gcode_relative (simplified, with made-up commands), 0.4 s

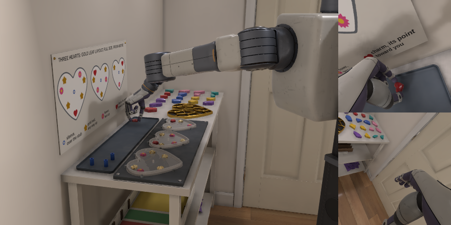R 472 -409 295, 0 0 -100, 100 0 0, 96, tips 15 -12 123, 21 106 124, 4 106 125, -13 107 122, -28 104 102. L 696 386 21, 0 -1 -100, -26 -97 1, 11, tips 15 -29 125, 15 -66 125, 6 -44 71, -10 -41 63, -21 -39 57. Base. Camera -693 750 456, 90 -34 -27, -35 -94 0

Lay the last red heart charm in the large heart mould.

T2 G91 G1 X-21.4 Y-7.8 Z24.0 A0.1 B0.0 C-14.9 S0.0
